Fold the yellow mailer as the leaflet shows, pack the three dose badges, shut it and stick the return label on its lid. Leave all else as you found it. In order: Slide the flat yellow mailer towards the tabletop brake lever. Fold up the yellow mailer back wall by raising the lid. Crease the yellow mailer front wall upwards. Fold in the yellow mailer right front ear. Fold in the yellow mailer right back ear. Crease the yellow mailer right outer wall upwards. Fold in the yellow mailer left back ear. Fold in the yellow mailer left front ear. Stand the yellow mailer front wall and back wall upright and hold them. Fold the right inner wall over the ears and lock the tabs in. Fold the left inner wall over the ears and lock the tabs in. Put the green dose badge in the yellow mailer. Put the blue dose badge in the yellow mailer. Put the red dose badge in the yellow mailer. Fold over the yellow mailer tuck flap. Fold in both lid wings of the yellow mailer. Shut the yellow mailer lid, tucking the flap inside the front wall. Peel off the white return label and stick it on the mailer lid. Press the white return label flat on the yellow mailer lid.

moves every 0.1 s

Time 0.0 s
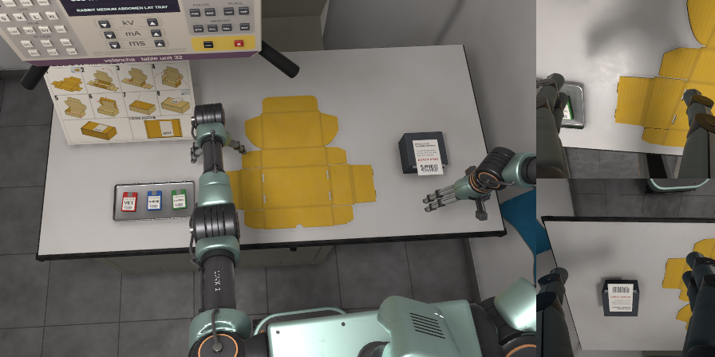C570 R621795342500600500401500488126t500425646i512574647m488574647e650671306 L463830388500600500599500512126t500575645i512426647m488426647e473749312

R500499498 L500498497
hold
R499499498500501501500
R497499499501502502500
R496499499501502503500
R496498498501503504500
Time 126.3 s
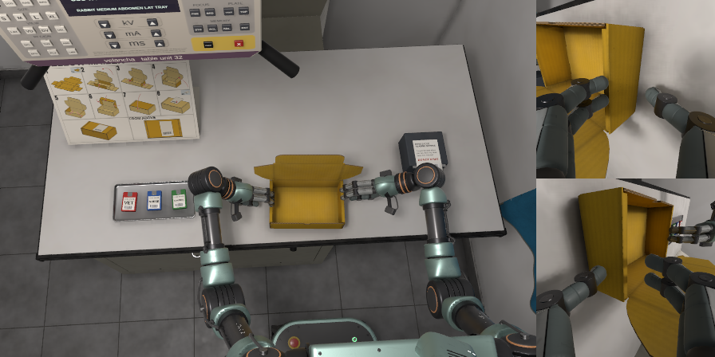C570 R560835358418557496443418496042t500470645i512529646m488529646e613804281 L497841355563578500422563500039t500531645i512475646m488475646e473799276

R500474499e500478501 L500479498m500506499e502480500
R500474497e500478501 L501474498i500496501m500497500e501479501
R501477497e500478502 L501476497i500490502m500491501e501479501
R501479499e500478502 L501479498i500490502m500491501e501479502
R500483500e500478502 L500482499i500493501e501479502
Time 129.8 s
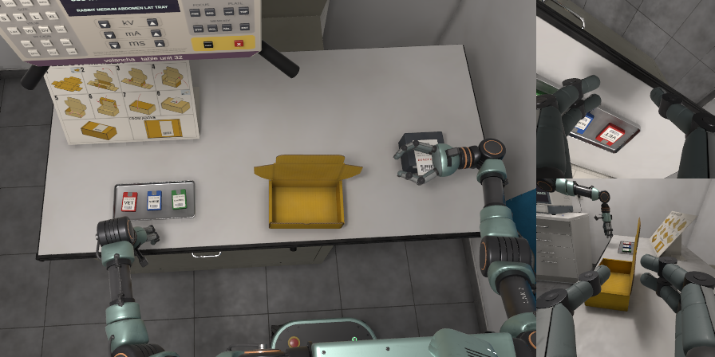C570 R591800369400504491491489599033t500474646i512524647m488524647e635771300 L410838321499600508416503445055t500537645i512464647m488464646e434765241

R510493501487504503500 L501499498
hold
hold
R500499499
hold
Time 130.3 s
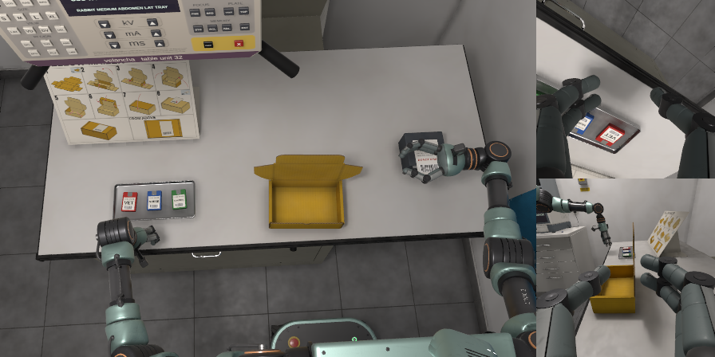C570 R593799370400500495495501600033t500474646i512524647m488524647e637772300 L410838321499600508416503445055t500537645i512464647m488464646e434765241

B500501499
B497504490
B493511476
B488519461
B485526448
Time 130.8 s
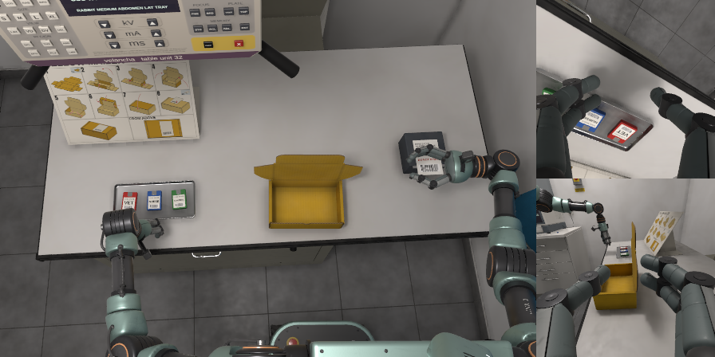C570 R599799365400500501501501600033t500474646i512524647m488524647e637772291 L413838328499600508413503451055t500537645i512464647m488464646e431765246

B482531437
B481533432
B481533433
B482532434
B484529439
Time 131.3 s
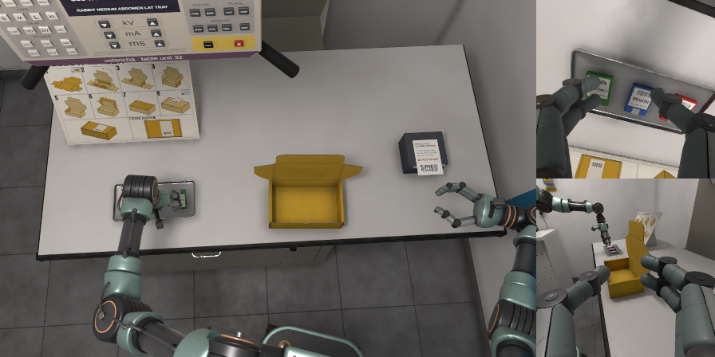C570 R615799340403501526526501597033t500474646i512524647m488524647e634771260 L425838350502600508403503474055t500537645i512464647m488464646e423765268

B486524449
B490517464
B494510479
L502498499
hold
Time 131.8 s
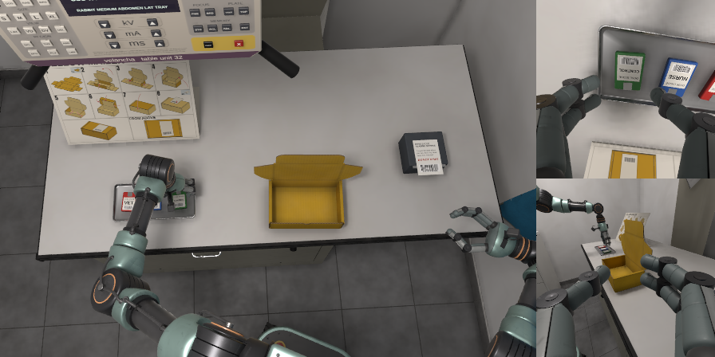C570 R620799328407501537537501593033t500474646i512524647m488524647e630771246 L433838361502600507401503486055t500537645i512464647m488464646e422765279

hold
hold
hold
hold
hold
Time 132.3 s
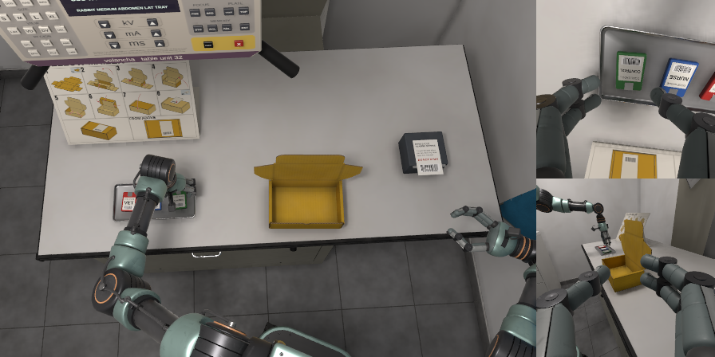C570 R620799328407500537537501593033t500474646i512524647m488524647e630772246 L433838360502600507401503486055t500537645i512464647m488464646e421765278

hold
hold
L499512498500501500500t500499500i500501500m500501500
L496525498
L497527498500501500500
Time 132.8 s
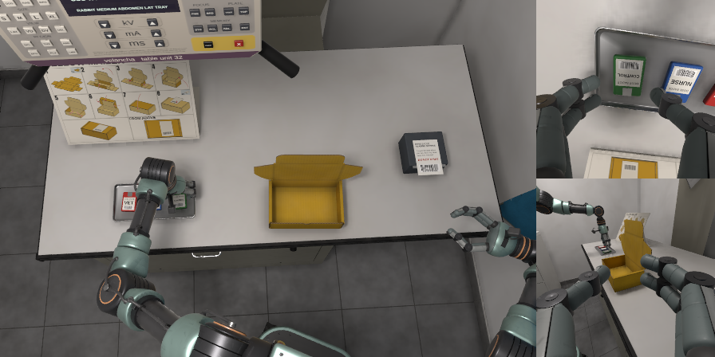C570 R621799328407500537537501593033t500474646i512524647m488524647e630772246 L432843360503600507401504487054t500536645i512465647m488465646e424768278

L498522499
L499518498
L500514498
L500506499
hold
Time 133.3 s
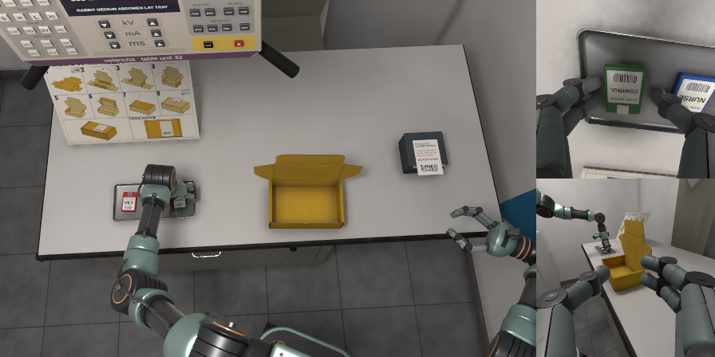C570 R621799328407500537537501593033t500474646i512524647m488524647e630772246 L432852360502600507401503487053t500536645i512465647m488465646e429772279

hold
hold
Lt500495500i500505500m500505500
hold
Li500505500m500505500
Lt500495500i500505500m500505500
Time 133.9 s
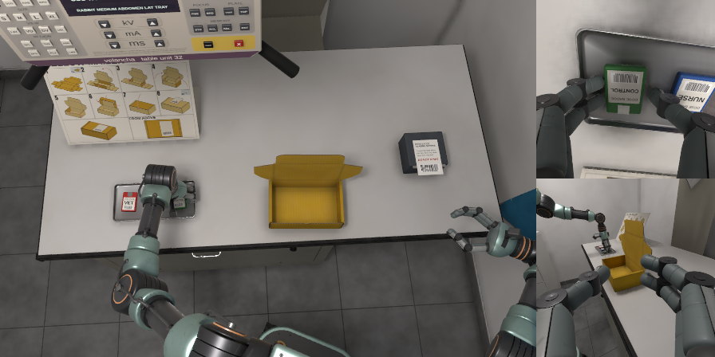C570 R621799328407500537537501593033t500474646i512524647m488524647e630771246 L432852360502600507401503487047t500534645i512469647m488469646e429772279

Li500505500m500505500
Lt500495500i500505500m500505500
Li500505500m500505500
Lt500499500i500501500m500501500
Lt500495499i500503499m500502499
Lt500490498i500506498m500505498
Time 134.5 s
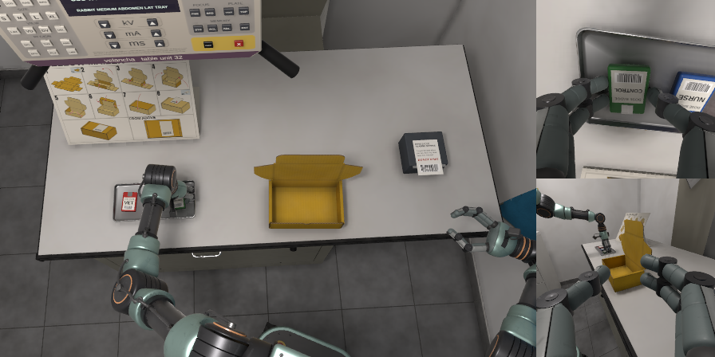C570 R621799328407500537537501593033t500474646i512524647m488524647e630771246 L432852360502600507401503487041t500532645i512474647m488474646e429772279

Lt500488497i500508498m500508498
hold
hold
Lt500489498i500508498
L501497499
L501490499
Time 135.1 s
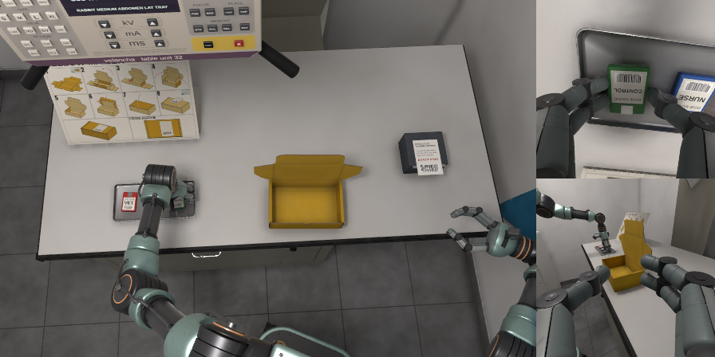C570 R621799328407500537537501593033t500474646i512524647m488524647e630772246 L432852360502600507401503487039t500531645i512474646m488474646e429772279

L500479499
L500470498
L500465498
L500463498
L511472497500501500500
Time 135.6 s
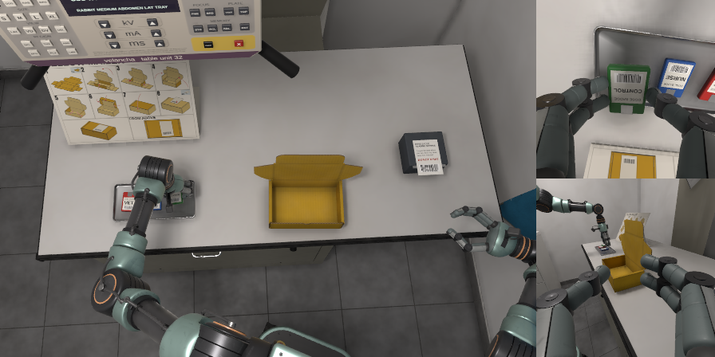C570 R621799328407500537537501593033t500474646i512524647m488524647e630772246 L432837360502600507401503487039t500531645i512474646m488474646e420764278

L530485496500502500500
L544494494500503500500
L548496494500503500500
L549496494500503500500
L548496493
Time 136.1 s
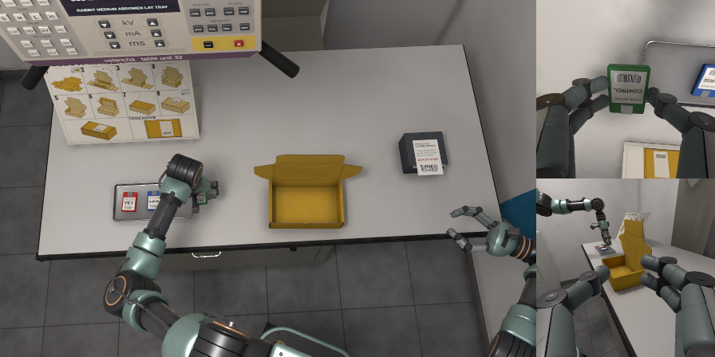C570 R621799328407500537537501593033t500474646i512524647m488524647e630772246 L454833358502600507400503492039t500531645i512474646m488474646e427772278

L547496493500502499500
L547497494500503499500
L548497494500503500500
L547497494500503500500
L546497494500503500500
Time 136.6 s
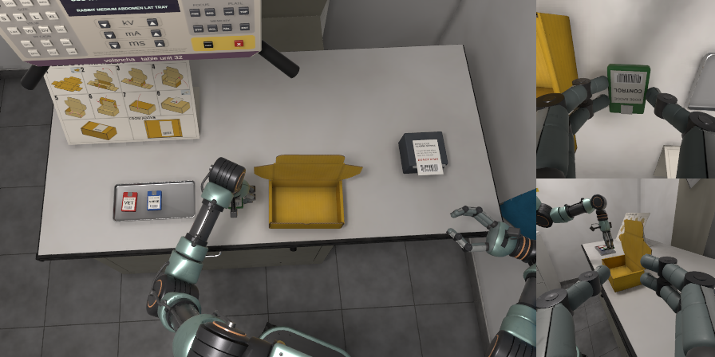C570 R621799328407500537537501593033t500474646i512524647m488524647e630772246 L480831355503600507400503497039t500531645i512474646m488474646e448785278

L546497494500502500500
L547498496500502500500
L547500497
L547501498
L548501499
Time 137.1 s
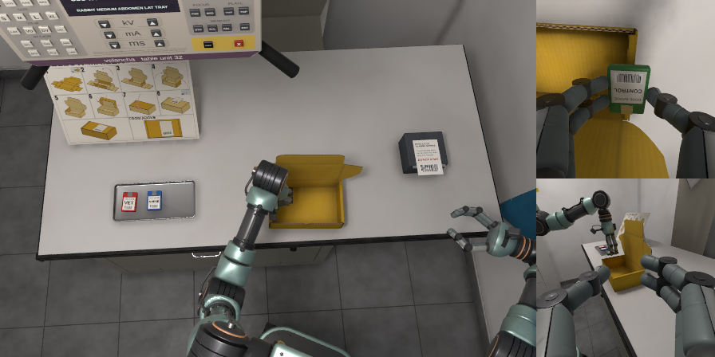C570 R621799328407500537537501593033t500474646i512524647m488524647e630772246 L506831353503600507400503500039t500531645i512474646m488474646e475792277

L546501499
L546501499
L535500499
L516499499
hold
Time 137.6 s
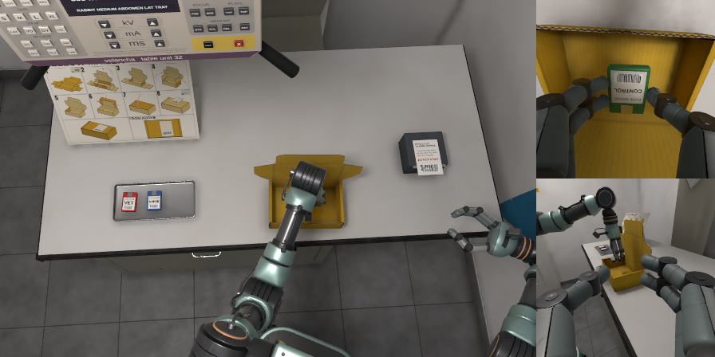C570 R621799328407500537537501593033t500474646i512524647m488524647e630772246 L527832353503600507400503500039t500531645i512474646m488474646e495790277

hold
hold
hold
L499500500
L498500500
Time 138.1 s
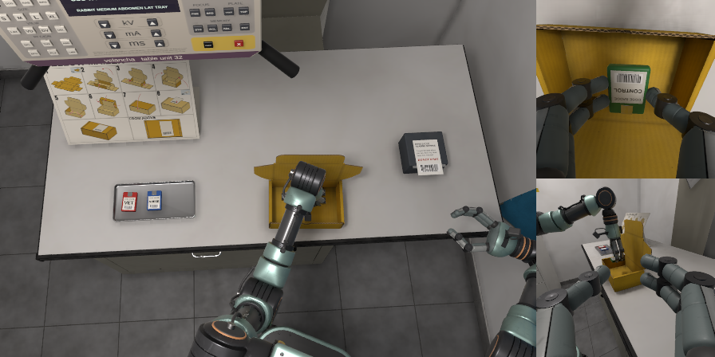C570 R621799328407500537537501593033t500474646i512524647m488524647e630772246 L526832353503600507400503500039t500531645i512474646m488474646e495790277

hold
L498499500
hold
hold
L499512499
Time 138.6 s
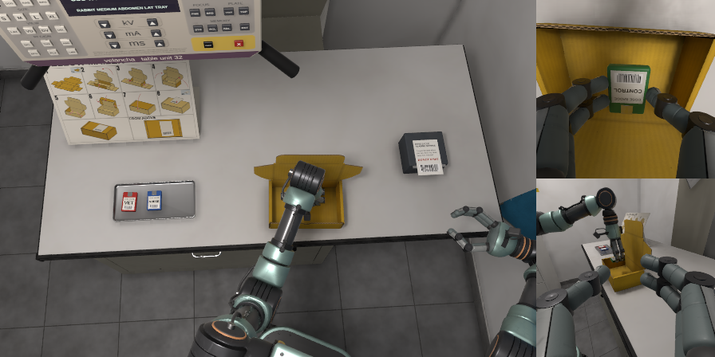C570 R621799328407500537537501593033t500474646i512524647m488524647e630772246 L526832353503600507400503500039t500531645i512474646m488474646e494790277

L499525499
L499531499
L499529499
L499526499
L499521499
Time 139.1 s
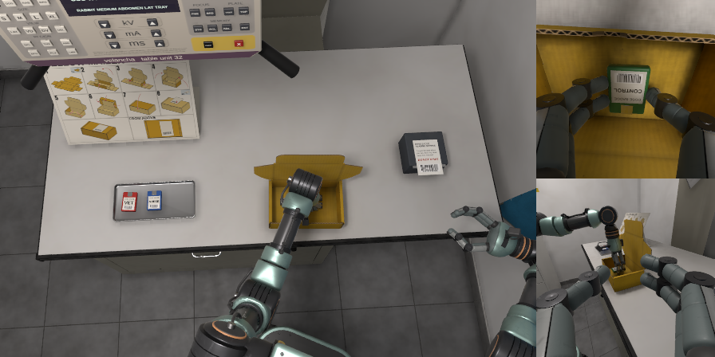C570 R621799328407500537537501593033t500474646i512524647m488524647e630772246 L526847353503600506400503500039t500531645i512474646m488474646e493791276

L499515499
L499510499
L500505499
hold
hold
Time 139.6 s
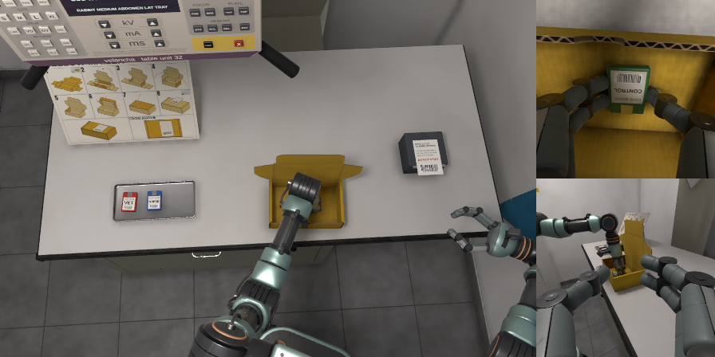C570 R621799328407500537537501593033t500474646i512524647m488524647e630772246 L526852353503600507400503500039t500531645i512474646m488474646e493791276

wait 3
Lt500495499i500504499m500504499
Lt500501500i500501500m500501500
Lt500502500i500499500m500498500
Lt500503500i500497500m500497500
Lt500504500i500496500m500496500
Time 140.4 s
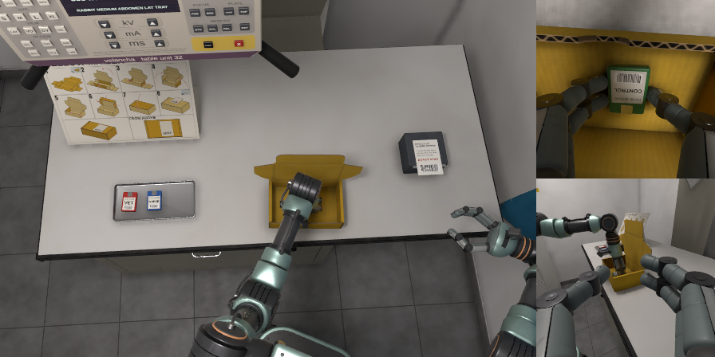C570 R621799328407500537537501593033t500474646i512524647m488524647e630772246 L526852354503600507400503500043t500532645i512472647m488472646e493791276

Lt500505500i500493500m500494500
Lt500506501m500494500
Lt500506501
hold
Lt500505501
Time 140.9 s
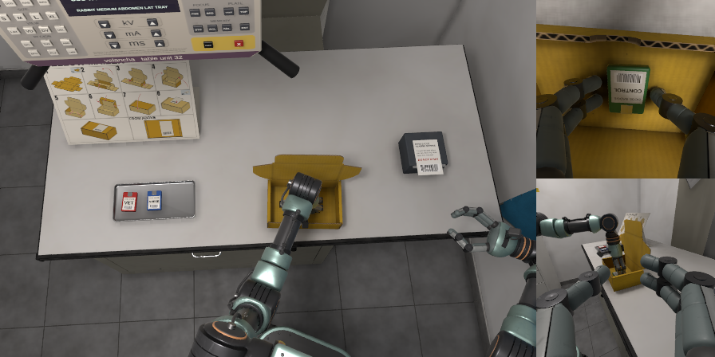C570 R621799328407500537537501593033t500474646i512524647m488524647e630772246 L526852354503600507400503500054t500537645i512466647m488466646e493791276

L498493499
L498479499
L498464499t500498500
L496455499t500496499
L485460499
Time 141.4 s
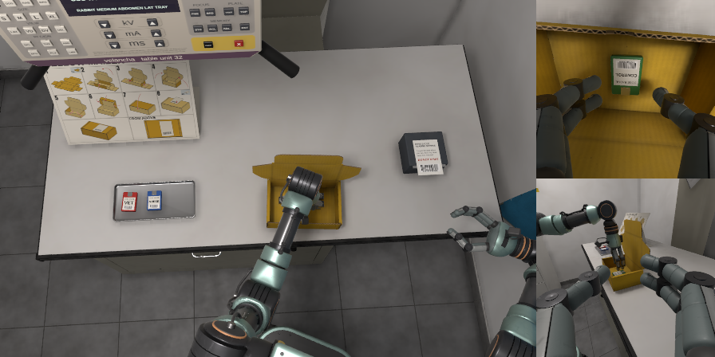C570 R621799328407500537537501593033t500474646i512524647m488524647e630772246 L525839353503600507400503500056t500539646i512466647m488466646e493791276

L469474499t500497500
L457485499
L452493500
L450496499
L451497499
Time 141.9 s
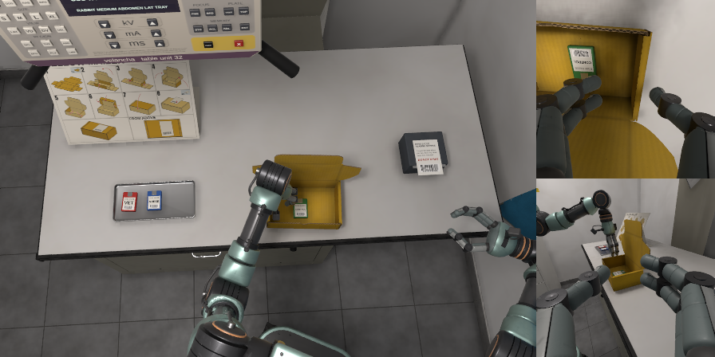C570 R621799328407500537537501593033t500474646i512524647m488524647e630772246 L503831353503600507400503500053t500536646i512466647m488466646e472792277

L450498500
L449501502500499500500
L448503503
L449504503500499500500
L448504503
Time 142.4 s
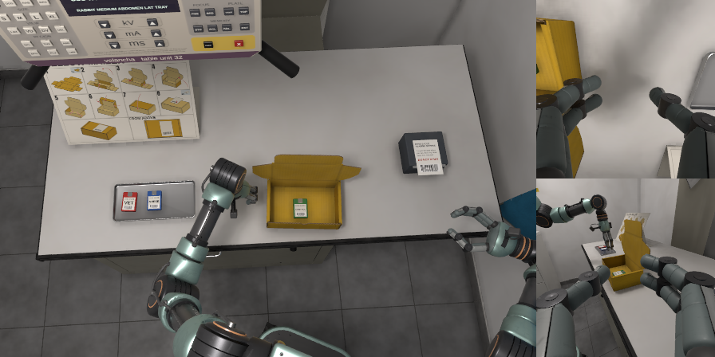C570 R621799328407500537537501593033t500474646i512524647m488524647e630772246 L475832355503600507400503499053t500536646i512466647m488466646e443783277

L448504502500499500500
L447504503
L448504503500499500500
L448504502
L448503503501499500500
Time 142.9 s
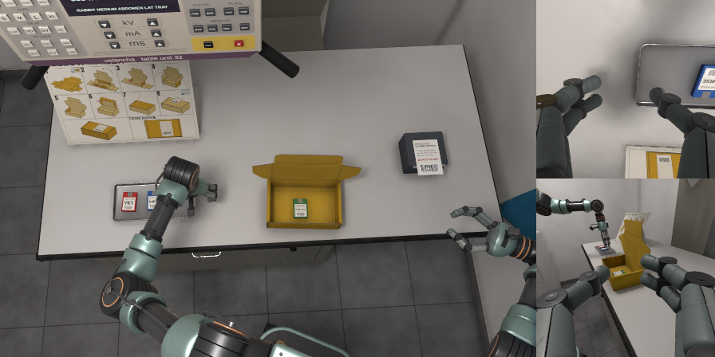C570 R621799328407500537537501593033t500474646i512524647m488524647e630772246 L446835357503600506400504497053t500536646i512466647m488466646e423768277

L449503503501499500500
L449503502500499500500
L449503502500499501500
L450503503500499501500
L461502502
